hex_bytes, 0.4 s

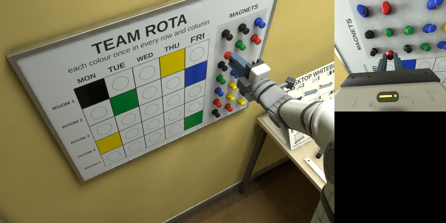R 172 593 664, -46 1 89, 0 100 -1, 19. Camera 1880, -3 78 63, 100 4 0

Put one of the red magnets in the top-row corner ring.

7E58017A1800800800FFF
